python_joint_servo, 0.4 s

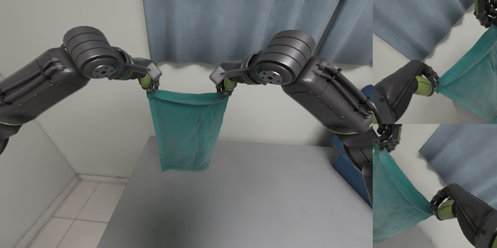R joints 93 37 -55 113 50 -91 45, 535 -113 1269, 46 -1 -89, 86 26 44, 0, tips 17 45 121, 21 60 126, 4 59 125, -13 54 121, -27 55 109. L joints 101 40 -66 109 56 -80 45, 551 118 1272, 46 -1 -89, -84 32 -44, 0, tips 16 -44 122, 21 -60 126, 3 -57 125, -13 -51 122, -28 -53 109. Torso joints 455. Base. Head 0 35. Camera 114 6 1440, 82 0 -58, 0 -100 0
right.servo_j([1.620, 0.647, -0.957, 1.975, 0.866, -1.580, 0.793])
right.gripper.move(0.000)
right.move_thumb(0.017, 0.045, 0.121)
right.move_index(0.021, 0.060, 0.126)
right.move_middle(0.004, 0.059, 0.125)
right.move_ring(-0.013, 0.054, 0.121)
right.move_little(-0.027, 0.055, 0.109)
left.servo_j([1.766, 0.700, -1.153, 1.900, 0.979, -1.390, 0.788])
left.gripper.move(0.000)
left.move_thumb(0.016, -0.044, 0.122)
left.move_index(0.021, -0.060, 0.126)
left.move_middle(0.003, -0.057, 0.125)
left.move_ring(-0.013, -0.051, 0.122)
left.move_little(-0.028, -0.053, 0.109)
torso.move(0.455)
base.move(0.000, 0.000, 0.000)
head.move(0.000, 0.612)

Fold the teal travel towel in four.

right.servo_j([1.621, 0.640, -0.960, 1.972, 0.864, -1.581, 0.794])
right.move_thumb(0.018, 0.063, 0.112)
right.move_index(0.020, 0.045, 0.119)
right.move_middle(0.005, 0.053, 0.122)
left.servo_j([1.764, 0.705, -1.152, 1.900, 0.979, -1.386, 0.785])
left.move_thumb(0.018, -0.064, 0.112)
left.move_index(0.020, -0.043, 0.120)
left.move_middle(0.004, -0.049, 0.121)
left.move_little(-0.027, -0.053, 0.109)
base.move(-0.042, -0.088, -0.011)
